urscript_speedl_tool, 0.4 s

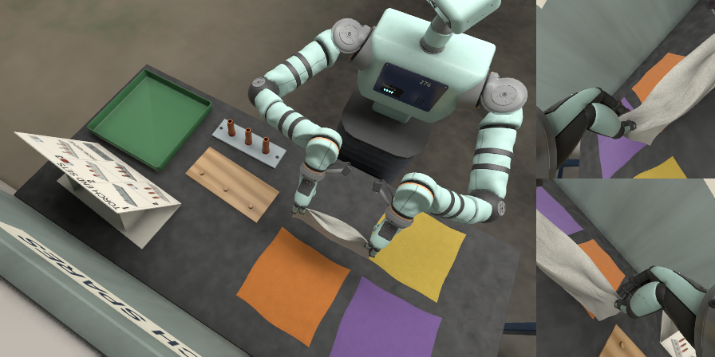R 110 826 302, 0 100 0, -50 0 -86, 0, tips 14 34 103, 20 47 104, 4 46 105. L 289 827 196, 0 100 0, 51 0 86, 0, tips 13 -35 103, 18 -45 105, 3 -45 104. Base. Camera 1028, 2 91 42, 100 -2 0

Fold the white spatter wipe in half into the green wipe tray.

speedl(in_tool([0.005, 0.000, 0.000, 0.00, 0.00, 0.00]), a=5) # right
rq_move(255) # right
set_thumb([0.000, 0.000, 0.000]) # right
set_index([0.000, 0.000, 0.000]) # right
set_middle([0.000, 0.000, 0.000]) # right
speedl(in_tool([-0.006, -0.001, 0.000, 0.00, 0.00, 0.00]), a=5) # left
rq_move(255) # left
set_thumb([0.000, 0.000, 0.000]) # left
set_index([0.000, 0.000, 0.000]) # left
set_middle([0.000, 0.000, 0.000]) # left
set_base([-0.007, -0.062, 0.000])
